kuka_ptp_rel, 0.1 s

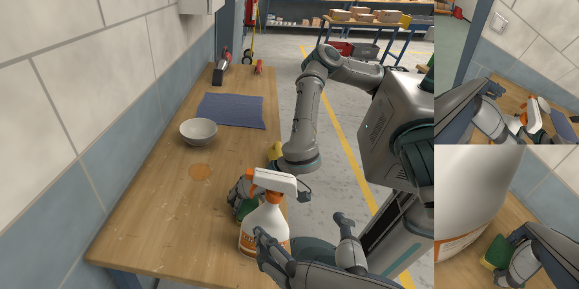R joints 111 -21 70 81 54 73 -110, 416 292 25, 1 0 -100, 93 36 0, 55, tips 16 14 122, 21 85 123, 4 83 123, -13 83 120, -28 83 106. L joints 144 130 87 108 -26 -114 88, 320 472 268, 30 -88 -37, -88 -40 26, 93, tips 15 10 122, 21 -104 119, 4 -105 123, -13 -106 119, -28 -101 98. Torso joints 746. Camera 370 676 553, 27 -74 -62, -93 -36 1

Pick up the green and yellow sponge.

R: GRIP(13.3)
R: SET_thumb({thumb_x 0.2, thumb_y 1.7, thumb_z -0.2})
R: SET_index({index_x 0.0, index_y -1.4, index_z 0.0})
R: SET_ring({ring_x 0.0, ring_y -1.0, ring_z 0.0})
